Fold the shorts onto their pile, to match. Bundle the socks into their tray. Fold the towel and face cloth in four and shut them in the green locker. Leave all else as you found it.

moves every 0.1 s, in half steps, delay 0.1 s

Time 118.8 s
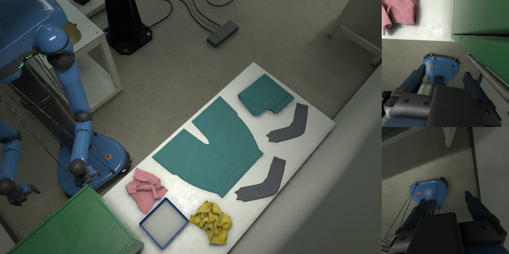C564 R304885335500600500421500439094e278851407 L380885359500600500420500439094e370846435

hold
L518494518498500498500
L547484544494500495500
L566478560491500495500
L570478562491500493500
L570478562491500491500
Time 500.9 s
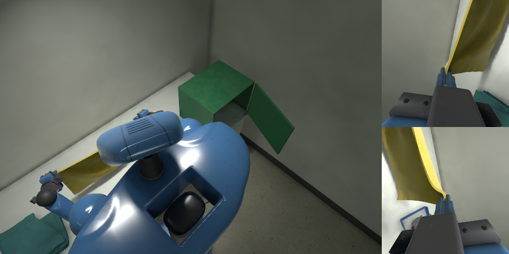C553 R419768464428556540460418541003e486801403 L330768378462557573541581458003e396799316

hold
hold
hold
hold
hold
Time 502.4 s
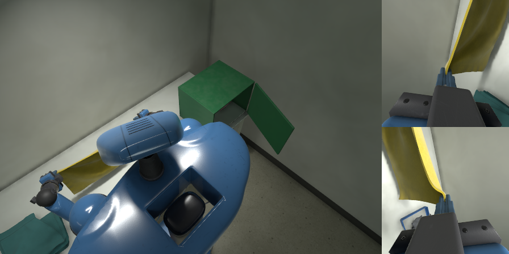C553 R419768464428556540460418541003e486801402 L330768378462557573541581458003e396799316

R498516504 L496516502
R493532509498500498500 L491534507
R489536513 L489536511
R487532515 L485530513500500500500
R482528521 L480530518
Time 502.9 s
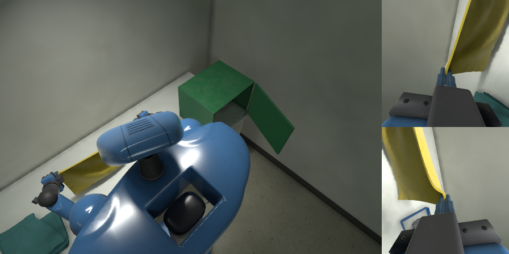C553 R416776468428557539459419542003e487801400 L327776381462557573541581458003e400800315

R478526524 L478528524498500500500
R471524528498500498500 L473524528
R469524531 L469524531
R469528535 L467526533500500498500
R469530535 L467528533
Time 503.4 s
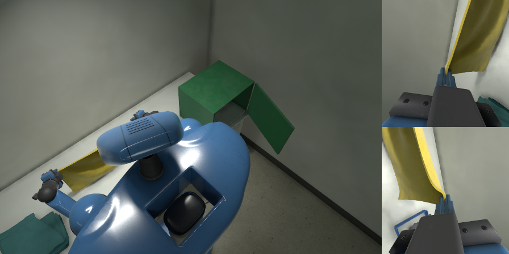C553 R407784476429558539458420543003e485800403 L319784389463558572542580458003e397799318

R467530533 L467532533498500500500
R467534533 L467534533
R467536535498502500500 L467536533
R467538535 L465538535
R467542535500500498500 L465542535
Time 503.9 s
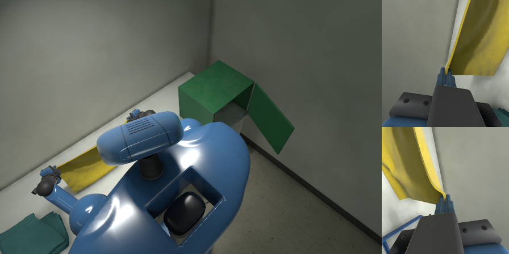C553 R399793485429559539458420544003e481799407 L310793398463558572542580457003e393797322

R467544535 L467544535498500500500
R467544533 L467544535
R467544533 L467546533
R469546533498500500500 L469546531500500500500
R471546532 L469546529
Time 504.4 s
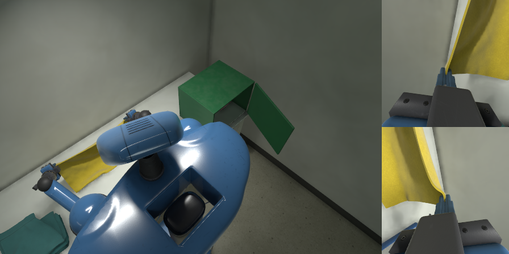C553 R388807496429560538457421544003e476796412 L299807409463559572543579456003e388794326

R471546530 L471544530
R473544528 L473544528
R476544526500502498500 L474544526498500498500
R476542526 L474542524
R478540524 L478540522
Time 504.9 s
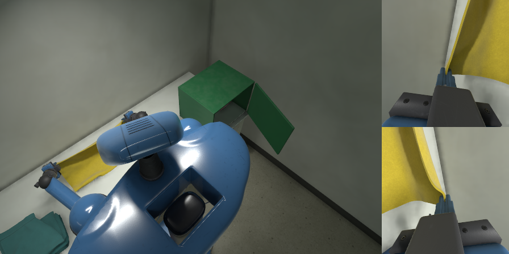C553 R381820504430560538457421544003e471792418 L292820417464560571543579456003e381789331

R480538522 L480538520
R480536520498500500500 L480534520
R482534519 L480534518
R484532517 L482534519
R484532517 L484532517
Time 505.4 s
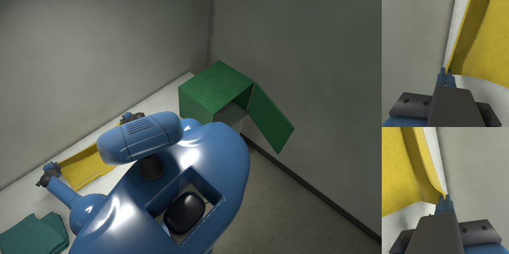C553 R375830509430560538457422545003e466787424 L286830422464560572543579456003e374782337

R484532517 L484530517
R487528515 L485528515
R491516509 L491516507
L498504502
hold
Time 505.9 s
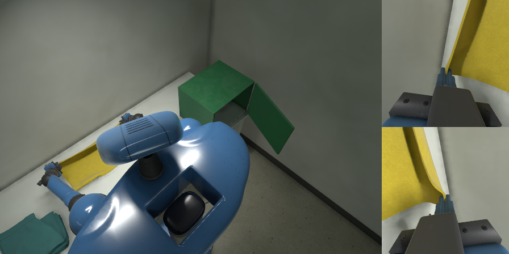C553 R373835512430560538457422545003e462782428 L284835425464560571543579456003e369776341

hold
hold
hold
hold
hold
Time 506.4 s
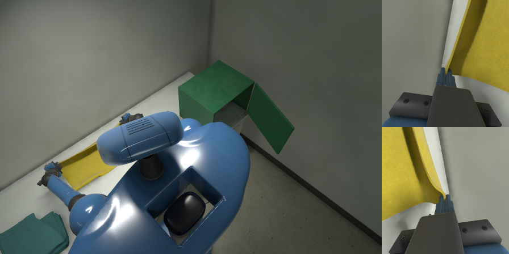C553 R373835512430560538457422545003e462782428 L284835425464560571543579456003e369776341

R509488493498500498500 L507488491498500498500
R518478483498500496500 L516478483496500498500
R522474478496500496500 L522474478494500495500
R524476476496500496500 L524476474494500495500
R529480472495500493500 L527482470495500493500
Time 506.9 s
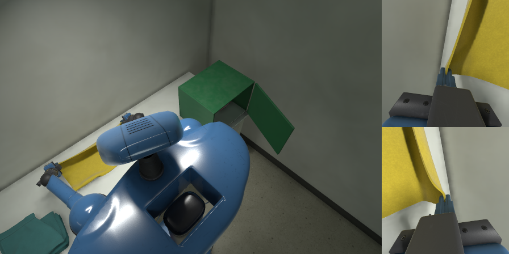C553 R377830507432563536454424546003e466787423 L288830420465564569546576453003e375783337

R531486469493500491500 L531486469493500493500
R535492465491500491500 L535488465491500491500
R538494461491500491500 L540492461491500491500
R538498461491498493500 L538498461493500491500
R535504463493498493500 L535504465493500493500
